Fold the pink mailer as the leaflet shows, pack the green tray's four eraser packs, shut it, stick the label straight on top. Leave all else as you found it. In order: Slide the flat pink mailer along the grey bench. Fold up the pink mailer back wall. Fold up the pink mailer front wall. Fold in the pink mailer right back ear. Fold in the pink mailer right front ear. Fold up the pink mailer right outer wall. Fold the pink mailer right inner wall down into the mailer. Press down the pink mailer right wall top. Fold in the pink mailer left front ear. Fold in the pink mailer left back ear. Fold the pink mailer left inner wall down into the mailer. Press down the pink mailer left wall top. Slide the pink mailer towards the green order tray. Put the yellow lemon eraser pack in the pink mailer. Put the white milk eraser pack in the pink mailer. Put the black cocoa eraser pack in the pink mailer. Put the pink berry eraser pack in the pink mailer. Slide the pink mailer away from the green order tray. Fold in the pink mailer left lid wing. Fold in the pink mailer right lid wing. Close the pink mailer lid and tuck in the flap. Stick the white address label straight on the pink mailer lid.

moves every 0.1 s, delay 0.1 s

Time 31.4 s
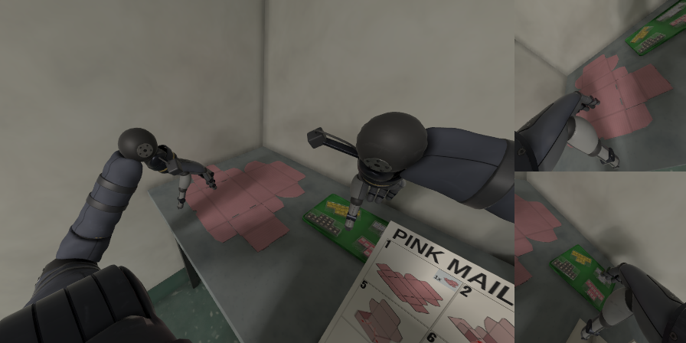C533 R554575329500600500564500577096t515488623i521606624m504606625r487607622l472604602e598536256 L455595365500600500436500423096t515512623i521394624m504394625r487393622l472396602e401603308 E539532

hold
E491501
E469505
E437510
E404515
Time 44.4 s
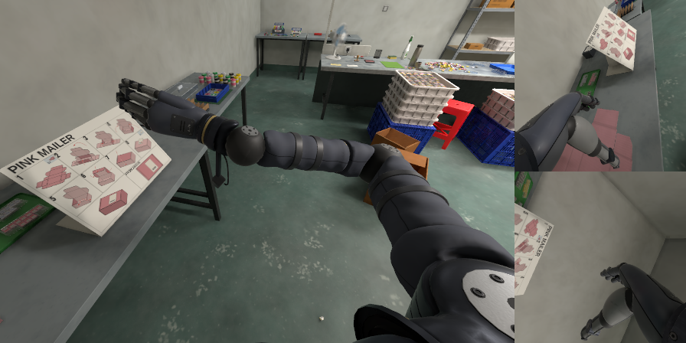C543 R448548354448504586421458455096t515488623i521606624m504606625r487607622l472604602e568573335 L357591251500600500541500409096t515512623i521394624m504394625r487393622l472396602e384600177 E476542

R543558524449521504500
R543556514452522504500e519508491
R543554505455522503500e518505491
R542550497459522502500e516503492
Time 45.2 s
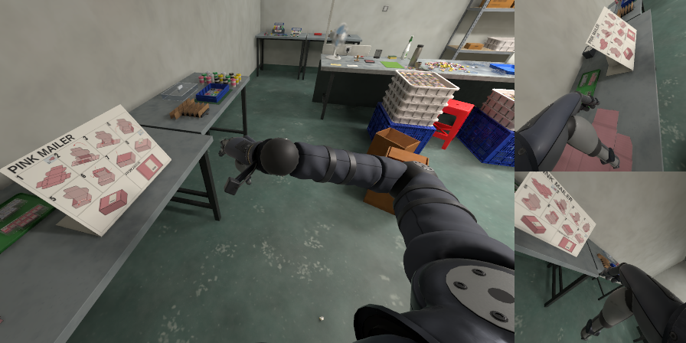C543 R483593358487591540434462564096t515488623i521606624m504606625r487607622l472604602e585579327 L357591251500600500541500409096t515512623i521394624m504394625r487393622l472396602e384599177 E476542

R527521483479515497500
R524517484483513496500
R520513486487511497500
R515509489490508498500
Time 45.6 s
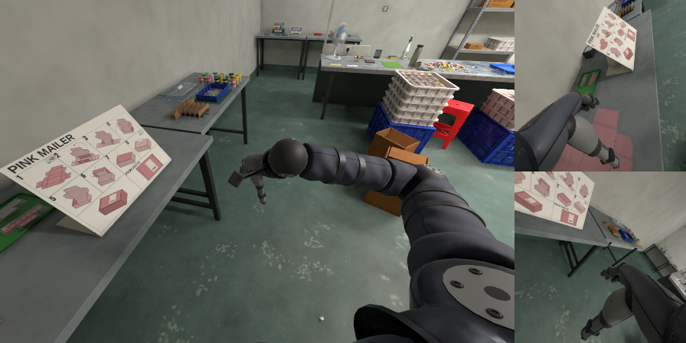C543 R496604350497599511451488587096t515488623i521606624m504606625r487607622l472604602e589579325 L357591251500600500541500409096t515512623i521394624m504394625r487393622l472396602e384599177 E476542

R510507492493506498500
R506504495496504498500
hold
hold
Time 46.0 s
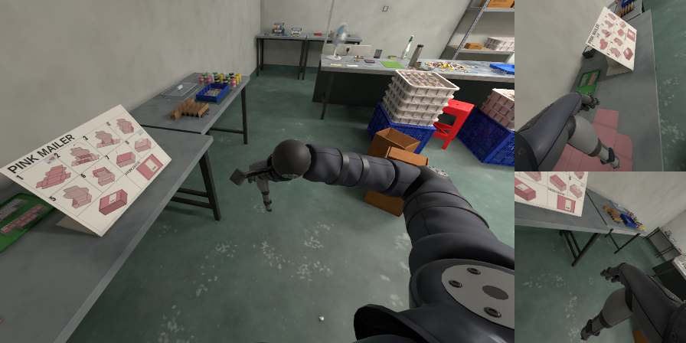C543 R501607345500600500460500592096t515488623i521606624m504606625r487607622l472604602e590579324 L357591251500600500541500409096t515512623i521394624m504394625r487393622l472396602e384599177 E476542

hold
L500501501
L501503503500499499500
L501507507500499498500e500504505
L502510511500498497500e501508509
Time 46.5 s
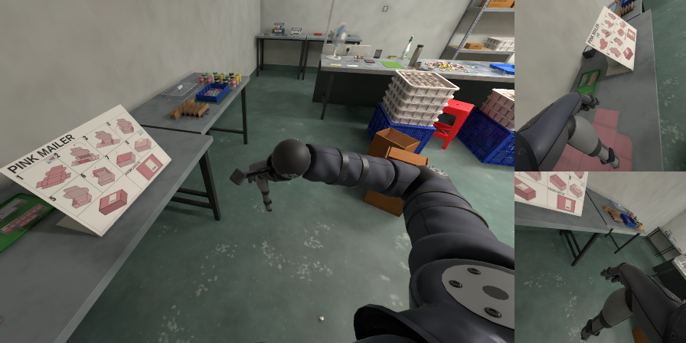C543 R501607345500600500460500592096t515488623i521606624m504606625r487607622l472604602e590579324 L357592251501600500541500409096t515512623i521394624m504394625r487393622l472396602e384599177 E476542

L503514515500498496500e501510512
L504518519500497495500e501511515
L507520524500497495500e501512518
L510521529500497495500e502513521
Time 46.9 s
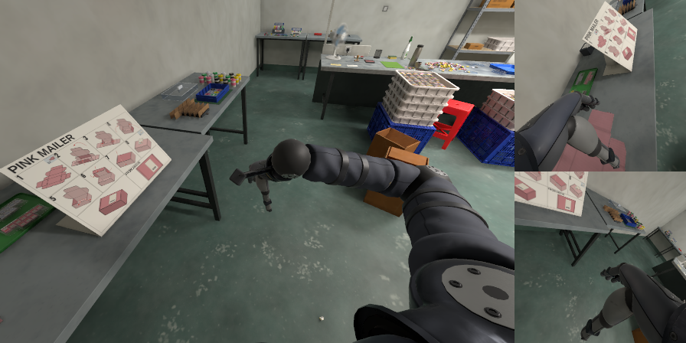C543 R501607345500600500460500592096t515488623i521606624m504606625r487607622l472604602e590579324 L358598258507600500544497410096t515512623i521394624m504394625r487393622l472396602e384603182 E476542

L512522533499498495500e501513525
L515522537499498495500e501513528
L519521541499499496500e501512531
L523519543499499497500e502511533
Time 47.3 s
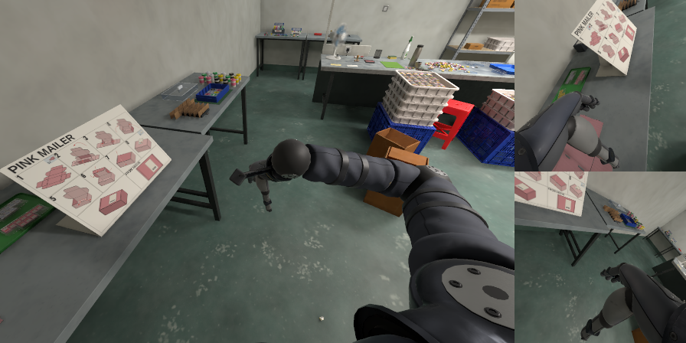C543 R501607345500600500460500592096t515488623i521606624m504606625r487607622l472604602e590579324 L364607271515599499547492412096t515512623i521394624m504394625r487393622l472396602e385609192 E476542

L526516545e502509534
L530513546500501500500e503507535
L532511545500502501500e503505536
L533508544500502502500e503503536
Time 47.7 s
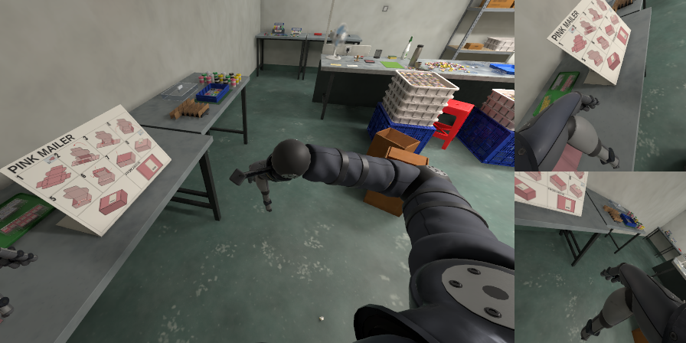C543 R501607345500600500460500592096t515488623i521606624m504606625r487607622l472604602e590579324 L375614291517598497547489412096t515512623i521394624m504394625r487393622l472396602e385612207 E476542

L533505542501502503500e502500535
L533502539501502505500e502498533
L532500535501502505500e503496531
L530499530502502505500e503495528
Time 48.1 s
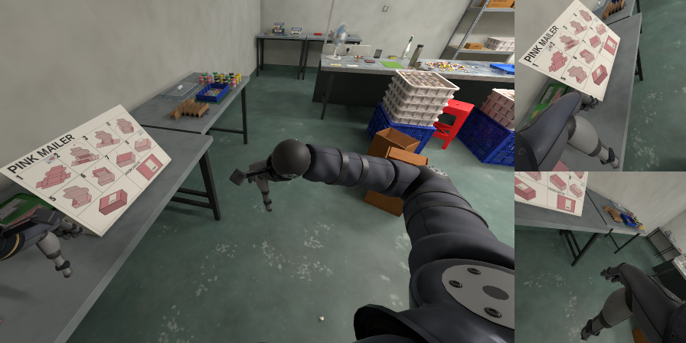C543 R501607345500600500460500592096t515488623i521606624m504606625r487607622l472604602e590579324 L389617309512599496544491411096t515512623i521394624m504394625r487393622l472396602e386612223 E476542

L527498526502503505500e502495524
L523497522502503505500e502495521
L519497518502502505500e502494517
L515498513502501504500e502495513
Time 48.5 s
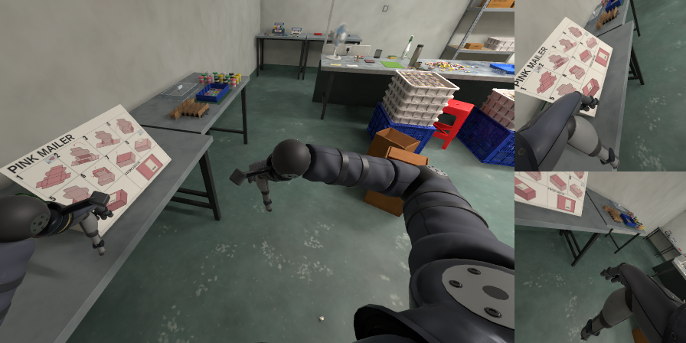C543 R501607345500600500460500592096t515488623i521606624m504606625r487607622l472604602e590579324 L400616321504600498541496409096t515512623i521394624m504394625r487393622l472396602e387610234 E476542

L510498508e501497508
L505499504501501501500
R500500500
L500500500500500500500
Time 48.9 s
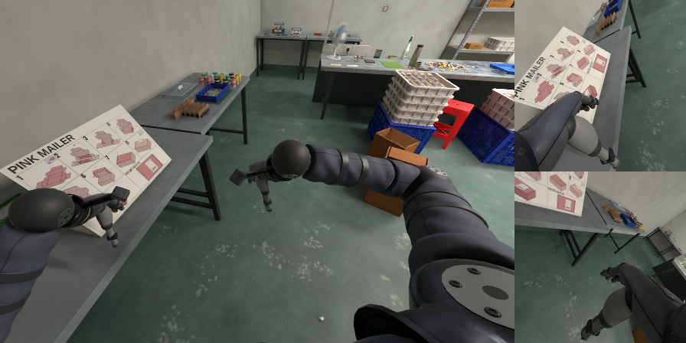C543 R501607345500600500460500592096t515488623i521606624m504606625r487607622l472604602e590579324 L405616325500600500540500409096t515512623i521394624m504394625r487393622l472396602e388608238 E476542

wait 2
L500499500 B500500501
B502500506
B504500515
B507500526
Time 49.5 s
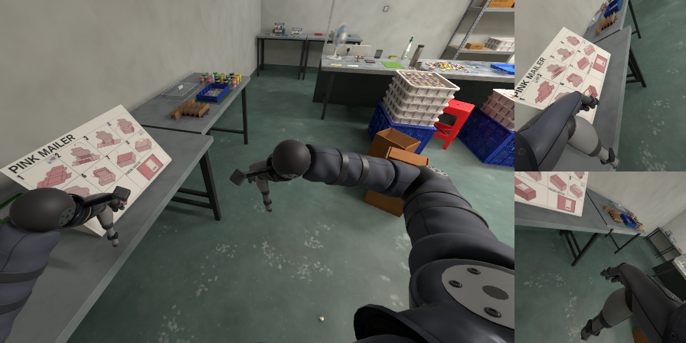C543 R501607345500600500460500592096t515488623i521606624m504606625r487607622l472604602e590579324 L405615325500600500540500408096t515512623i521394624m504394625r487393622l472396602e388608239 E476542

L498501500 B510500536
R498500500 B514501546
L499501499 B516501554
B518501560
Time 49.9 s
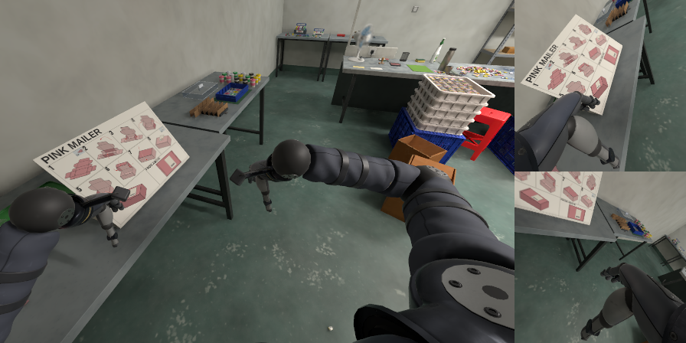C543 R501607345500600500460500592096t515488623i521606624m504606625r487607622l472604602e589580324 L405615325500600500540500408096t515512623i521394624m504394625r487393622l472396602e388608239 E476542

R499500500 L499500499 B519501566
R499500500500499500500 B521501573
B522502577
B523502579
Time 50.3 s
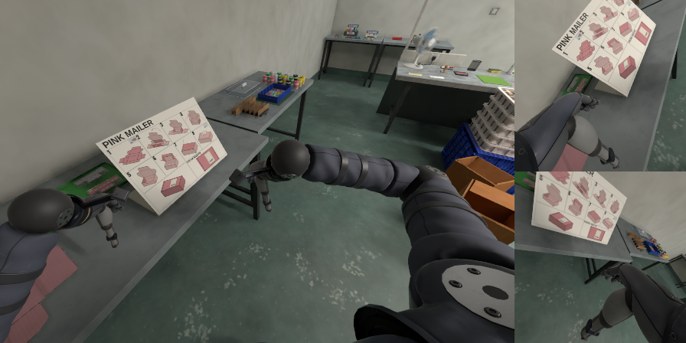C543 R501607345500600500460500591096t515488623i521606624m504606625r487607622l472604602e589580324 L405615325500600500540500408096t515512623i521394624m504394625r487393622l472396602e387608238 E476542

B523502580
R500499499 B523502579
B523502579
B522502576
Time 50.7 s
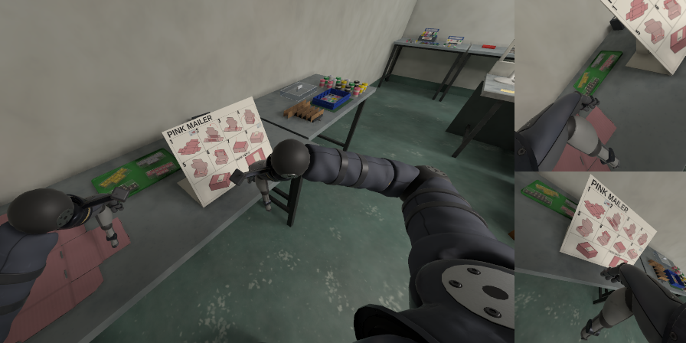C543 R501607345500600500459500591096t515488623i521606624m504606625r487607622l472604602e589580324 L405616324500600500540500408096t515512623i521394624m504394625r487393622l472396602e388608238 E476542

B521502572
B520502567
B518501561
B515501553
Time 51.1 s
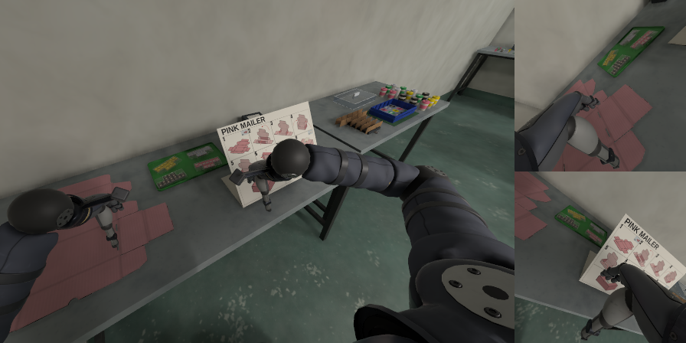C543 R501607345500600500459500591096t515488623i521606624m504606625r487607622l472604602e590580324 L405616325500600500540500408096t515512623i521394624m504394625r487393622l472396602e388608238 E476542

B513501545
R502500499 L501499500 B511501537
B508501527
B504501517
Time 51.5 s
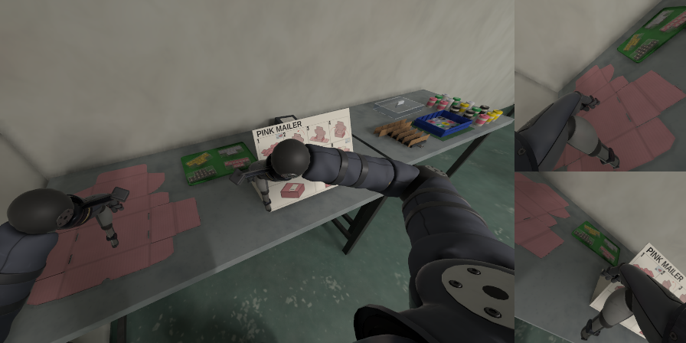C543 R501607345500600500459500591096t515488623i521606624m504606625r487607622l472604602e590580324 L405616325500600500540500408096t515512623i521394624m504394625r487393622l472396602e388608238 E476542

R502499499500501500500 L502499500
hold
hold
hold
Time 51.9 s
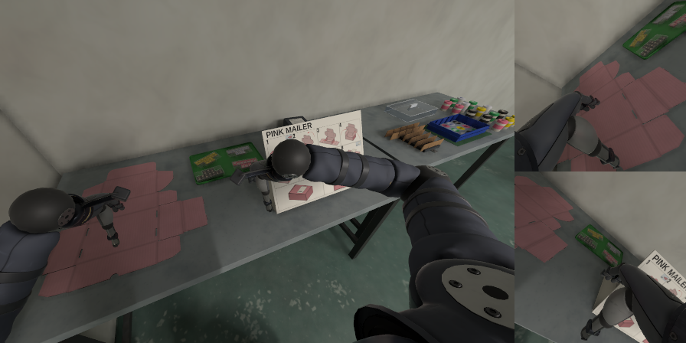C543 R501607345500600500460500592096t515488623i521606624m504606625r487607622l472604602e590579324 L405615325500600500540500408096t515512623i521394624m504394625r487393622l472396602e388608239 E476542

hold
B500500500 E508502
E532507
E565515
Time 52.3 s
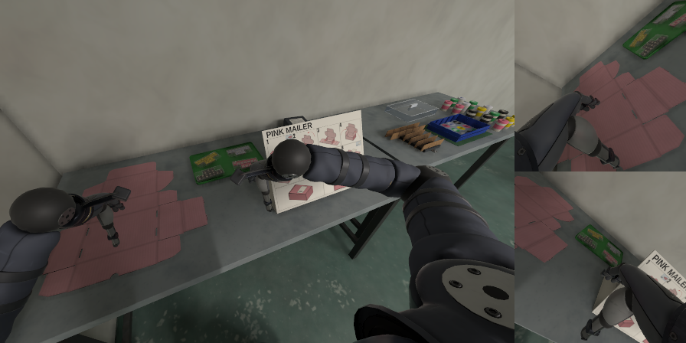C543 R502607345500600500461500592096t515488623i521606624m504606625r487607622l472604602e590579324 L406616325500600500540500408096t515512623i521394624m504394625r487393622l472396602e388608239 E476542

E597522
E616526
E617526
E599522
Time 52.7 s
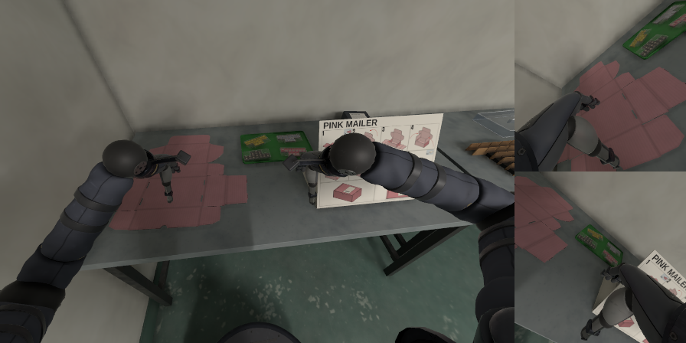C547 R541606338500600500494500600096t515488623i521606624m504606625r487607622l472604602e617578288 L443614352500600500506500400096t515512623i521394624m504394625r487393622l472396602e398607277 E496546

E565514
hold
hold
hold
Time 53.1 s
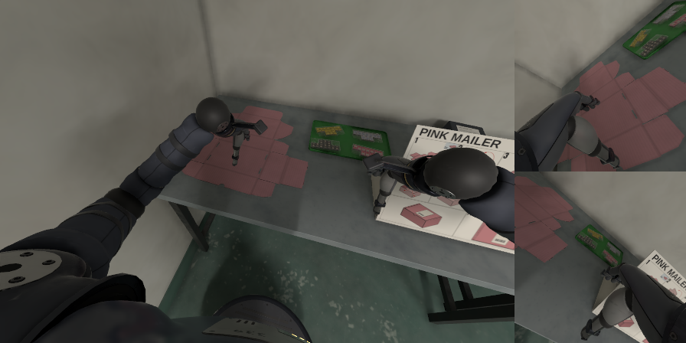C551 R575604319500600500528500596096t515488623i521606624m504606625r487607622l472604602e629576246 L488612365500600500473500404096t515512623i521394624m504394625r487393622l472396602e419605309 E516551

hold
hold
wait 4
Le506506497
Le516515493
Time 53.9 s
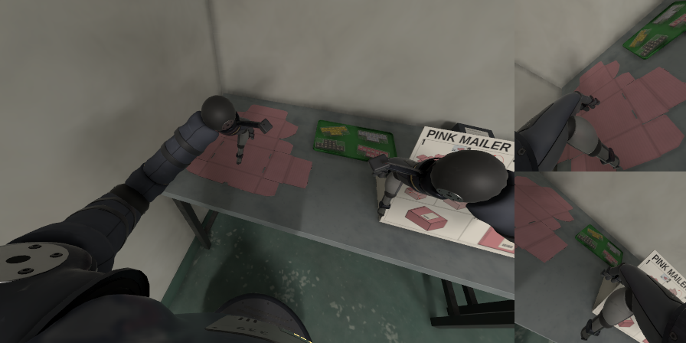C552 R576604318500600500529500596096t515488623i521606624m504606625r487607622l472604602e630576244 L489612365500600500471500404096t515512623i521394624m504394625r487393622l472396602e420605310 E516551

Le524521489
Le528521487
Le530519487
Le529517488
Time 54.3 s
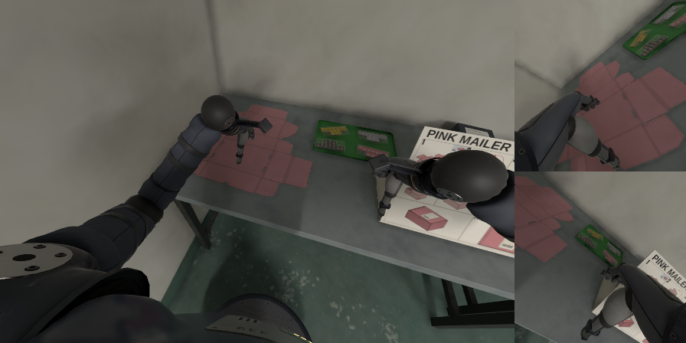C552 R576604318500600500529500596096t515488623i521606624m504606625r487607622l472604602e630576244 L489612365500600500471500404096t515512623i521394624m504394625r487393622l472396602e429613306 E516551

hold
hold
hold
hold
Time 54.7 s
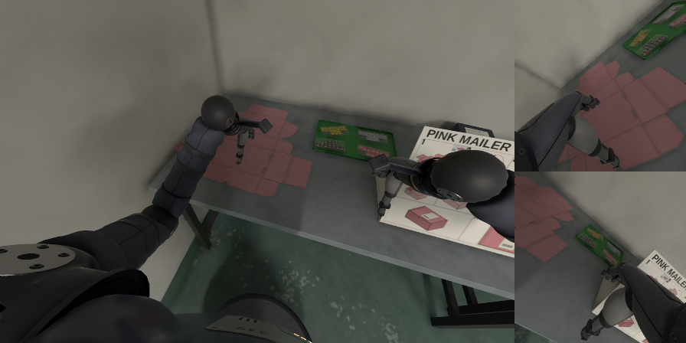C552 R576604318500600500529500596096t515488623i521606624m504606625r487607622l472604602e630576244 L489612365500600500471500404096t515512623i521394624m504394625r487393622l472396602e437617303 E516551

hold
hold
R490507515m500499500r500499500 L487506513m500501500r500501500
R479515530499501500500t500501500m500499500l500499500 L474512526499501500500t500499500m500501500l500501500
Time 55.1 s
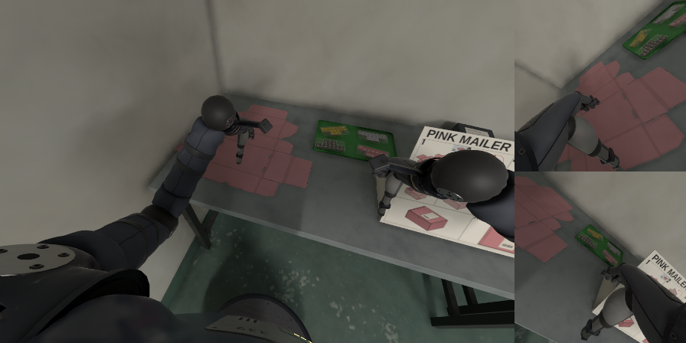C552 R576604319500600500529500596096t515488623i521606624m504606625r487607622l472604602e630576245 L489612365500600500471500404096t515512623i521394624m504394625r487393622l472396602e437617303 E516551

R473518537t500505502i500497501m500499500 L467515533t500495502i500503501r500501500
R474518537499501500500t500501501i500498501m500499500r500499500l500499500 L467515534499501500500t500498501i500502501m500501500r500501500l500501501
R476517535m500499500 L468514531499501501500m500501500r500501500
R476517534500501501500t500499500m500498500r500499500l500500501 L470513530499502501500m500502500r500502500
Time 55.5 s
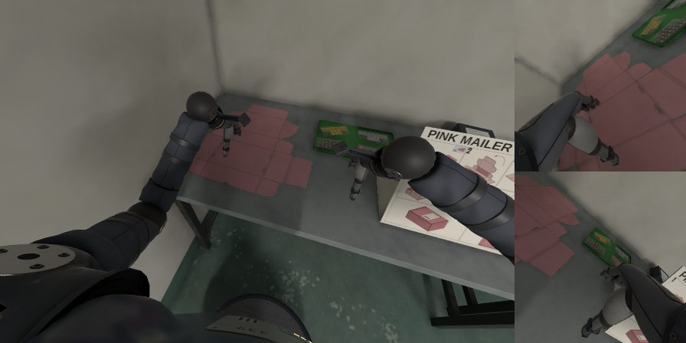C552 R565612333500600498530502595096t515491624i521604625m504605625r488605622l472603602e621583259 L476619379500600498470498405096t515509624i521396625m504395625r488395622l472397603e430615303 E516551

R476517535500502501500r500499500 L469513531
R475517536499502500500t500501500i500501500r500499500l500499501e472504529 L468514532500501500500i500501500m500502500l500501501
R475517536m500499500r500499500 L468514532500501500500t500499500i500499500
R476517535500501500500t500501500i500499500m500499500r500499500l500499501 L468514531499501500500t500498500r500501500
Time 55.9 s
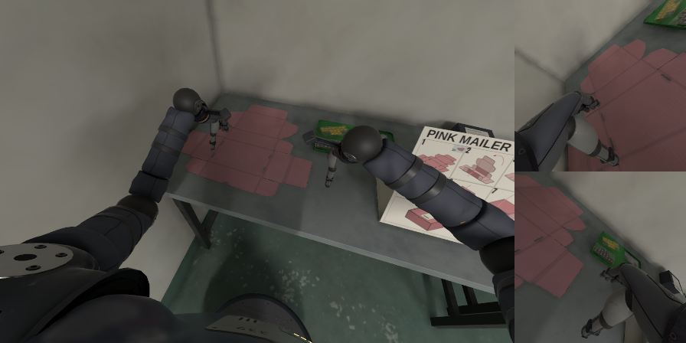C552 R554619349499600496532504595096t515491624i521603625m504604625r488604622l472603603e608586273 L462625392499600496467496406096t515510624i521400626m504397625r488396622l472397603e425611306 E516551

R476517535500501501500i500499500 L469514531t500499500i500498499m500501500
R476517535500501501500t500501501i500499500m500499500r500499500l500499501 L470514531500501501500t500499500m500502500r500502500l500501500
R475518535500501500500m500499500r500499500 L468514532500501501500l500499500
R475518535500501500500i500499500m500498500r500498500 L468514532500501501500i500498499m500501500l500499500
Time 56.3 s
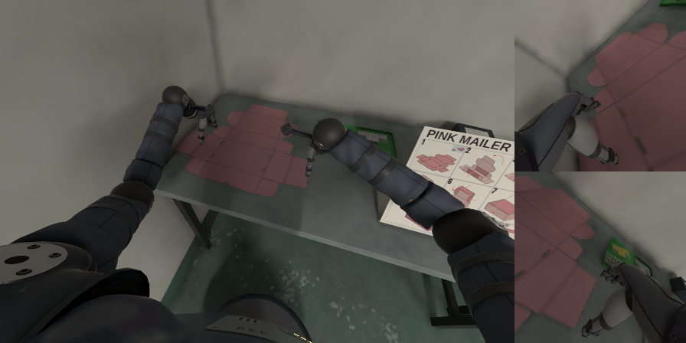C552 R544627364498600495534505594096t515491624i521602625m504603625r488603622l472601604e594588283 L449631406498600495466495406093t515508624i521402627m504398625r488398622l472401605e423605311 E516551

R476517536500501501500t500501500r500499500 L478510522
R478516533500501501500 L490504510500500500500
R486509520
hold
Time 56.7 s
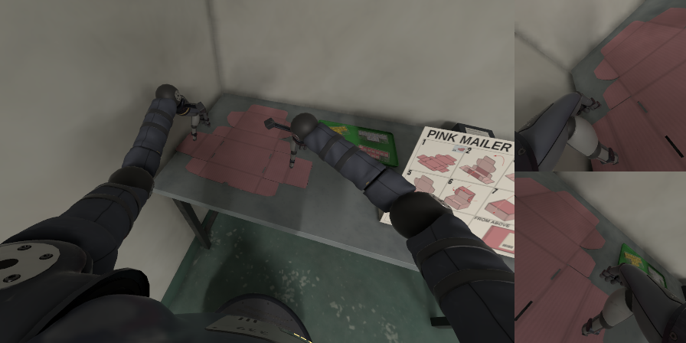C552 R534634378498600494535507594093t515493624i521601625m504601625r488602622l472601604e576587292 L441635414498600494465494406091t515507624i521403627m504399625r488398622l472401605e424598317 E516551

L501500499
hold
R500501500500500500500
hold
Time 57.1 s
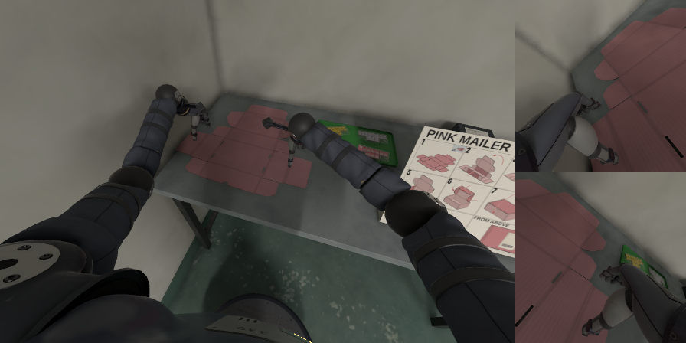C552 R533634379498600494535506594093t515492624i521601625m504601625r488602622l472601604e574587293 L441635414498600494465494406091t515507624i521404627m504399625r488398622l473401605e424598317 E516551

hold
hold
hold
hold
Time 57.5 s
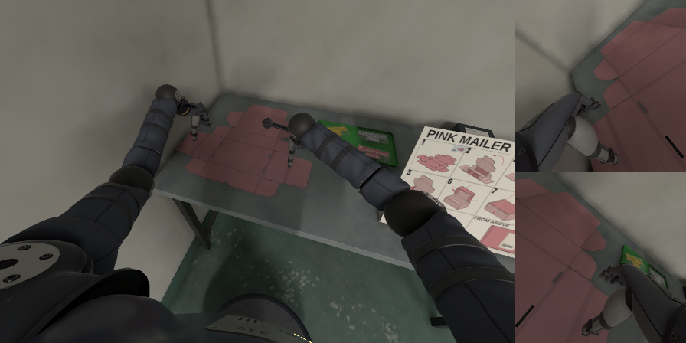C552 R533635379498600494535506594093t515492624i521601625m504601625r488602622l472601604e574587293 L441635414498600494465494406091t515507624i521404627m504399625r488398622l473401605e424598317 E516551

hold
R501509501t500501500i500499500m500499500r500499500l500499501 L500508500500501500500t500498501i500494498r500501500l500499500
R501518501e497504499 L501517501t500499500m500501500
R500521501e496504499 L501521501
R501519500 L500519500
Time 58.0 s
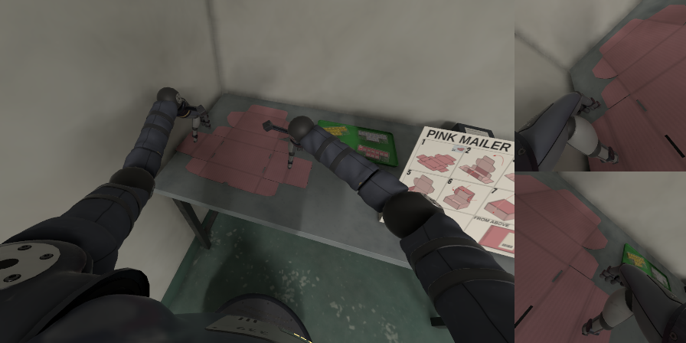C552 R534637379498600494535506594092t515493624i521600625m504601625r488601622l472601604e573588292 L441637414498600494465494407091t515507624i521403627m504399625r488399622l472400605e425598317 E516551

R501512499 L500512499
R500504499
hold
R500502500499501500500
